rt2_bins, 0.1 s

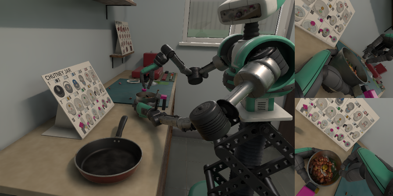R 519 -109 945, 0 0 -100, 100 8 0, 0, tips 15 38 125, 16 56 126, 7 44 75, -10 40 66, -21 39 60. L 509 -68 868, -5 -100 -5, -100 5 1, 96, tips 13 8 124, 21 -111 120, 3 -106 124, -13 -103 122, -28 -101 104. Base. Camera 342 967 1244, 15 -94 -32, -99 -17 3

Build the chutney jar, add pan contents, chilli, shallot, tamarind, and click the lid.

0 128 128 128 128 128 128 255 128 128 128 128 128 128 128 128 128 128 128 128 128 128 128 128 128 128 128 128 128 24 128 128 128 128 128 128 128 128 128 128 128 128 128 128 128 128 128 128
